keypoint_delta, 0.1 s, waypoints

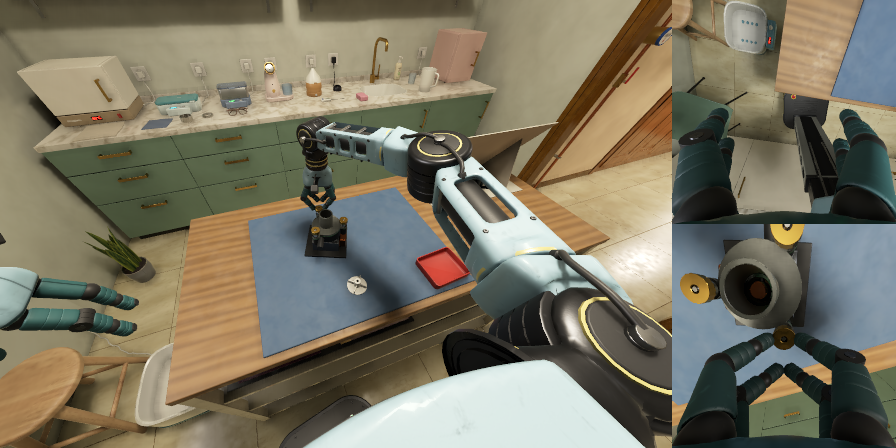R -52 466 532, 0 100 0, -100 0 2, 19, tips 19 -17 131, 19 18 131, -19 7 128, -19 -8 128. L -329 290 81, 0 100 0, 88 0 47, 112, tips 19 66 131, 19 -66 131, -19 -66 131, -19 66 131. Base. Head -28 47. Camera 585, 0 73 69, 100 0 0

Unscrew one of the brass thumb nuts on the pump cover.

R491500498482499511518499486t500511495i500481492m500492497r500508497 L500500499500500501500500501 B500500500 E501500
